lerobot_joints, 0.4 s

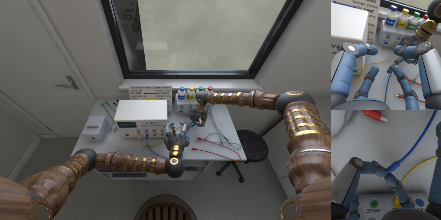R joints 39 79 -120 84 80 -59 8, 698 -235 870, 0 0 -100, 73 68 0, 0, tips 0 -9 163, 130 0 169, 0 9 163, -128 0 170. L joints 36 40 -122 125 -36 -94 -128, 545 -75 1054, 93 -12 -36, 24 -54 81, 56, tips 0 38 179, 38 0 179, 0 -38 179, -38 0 179. Torso joints 502. Base. Head 0 50. Camera 114 -2 1742, 64 0 -77, 0 -100 0
{"right_j1.pos": 38.6, "right_j2.pos": 78.7, "right_j3.pos": -120.1, "right_j4.pos": 84.4, "right_j5.pos": 79.9, "right_j6.pos": -59.1, "right_j7.pos": 8.4, "right_grip.pos": 0, "right_thumb_x.pos": 0.0, "right_thumb_y.pos": -9.3, "right_thumb_z.pos": 162.6, "right_index_x.pos": 130.5, "right_index_y.pos": 0.3, "right_index_z.pos": 169.1, "right_middle_x.pos": 0.1, "right_middle_y.pos": 9.4, "right_middle_z.pos": 162.6, "right_ring_x.pos": -127.9, "right_ring_y.pos": -0.2, "right_ring_z.pos": 170.5, "left_j1.pos": 36.1, "left_j2.pos": 40.1, "left_j3.pos": -121.5, "left_j4.pos": 124.9, "left_j5.pos": -35.9, "left_j6.pos": -94.4, "left_j7.pos": -128.2, "left_grip.pos": 29, "left_thumb_x.pos": 0.0, "left_thumb_y.pos": 37.8, "left_thumb_z.pos": 179.0, "left_index_x.pos": 37.9, "left_index_y.pos": 0.1, "left_index_z.pos": 178.9, "left_middle_x.pos": 0.1, "left_middle_y.pos": -38.0, "left_middle_z.pos": 179.1, "left_ring_x.pos": -38.1, "left_ring_y.pos": 0.2, "left_ring_z.pos": 178.9, "t1.pos": 502.3, "forward.pos": 0.0, "left.pos": 0.0, "turn_left.pos": 0.0, "pan.pos": 0.1, "tilt.pos": 50.1}

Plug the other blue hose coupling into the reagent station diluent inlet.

{"right_j1.pos": 38.7, "right_j2.pos": 79.9, "right_j3.pos": -120.1, "right_j4.pos": 85.4, "right_j5.pos": 80.7, "right_j6.pos": -59.3, "right_j7.pos": 8.8, "right_grip.pos": 0, "right_thumb_x.pos": 0.0, "right_thumb_y.pos": 0.8, "right_thumb_z.pos": 154.6, "right_index_x.pos": 127.3, "right_index_y.pos": 0.3, "right_index_z.pos": 171.6, "right_middle_x.pos": 0.1, "right_middle_y.pos": -6.6, "right_middle_z.pos": 149.6, "right_ring_x.pos": -126.3, "right_ring_y.pos": -0.2, "right_ring_z.pos": 171.3, "left_j1.pos": 37.6, "left_j2.pos": 40.0, "left_j3.pos": -122.5, "left_j4.pos": 124.9, "left_j5.pos": -35.9, "left_j6.pos": -91.8, "left_j7.pos": -125.1, "left_grip.pos": 29, "left_thumb_x.pos": 0.0, "left_thumb_y.pos": 37.5, "left_thumb_z.pos": 179.5, "left_index_x.pos": 37.9, "left_index_y.pos": 0.2, "left_index_z.pos": 179.2, "left_middle_x.pos": 0.3, "left_middle_y.pos": -37.9, "left_middle_z.pos": 179.2, "left_ring_x.pos": -38.4, "left_ring_y.pos": 0.2, "left_ring_z.pos": 179.2, "t1.pos": 503.4, "forward.pos": -0.1, "left.pos": 0.1, "turn_left.pos": 0.0, "pan.pos": 0.1, "tilt.pos": 50.1}
